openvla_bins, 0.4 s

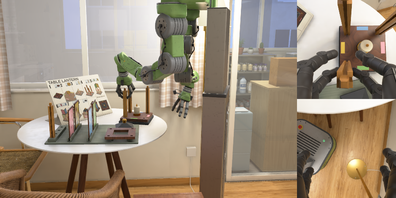R 202 92 2083, -33 93 12, -23 -21 95, 126, tips 18 -74 147, 18 74 147, -18 74 147, -18 -74 147. L -142 -24 1964, 5 81 58, 98 8 -20, 31, tips 18 23 147, 18 -23 147, -18 -18 146, -18 16 146. Base. Camera 1295, 0 -98 -21

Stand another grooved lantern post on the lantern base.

128 128 128 128 128 128 255 128 128 128 128 128 128 128 128 128 128 128 128 128 129 128 128 128 128 66 128 128 128 128 128 128 128 115 130 128 141 129 128 128 128
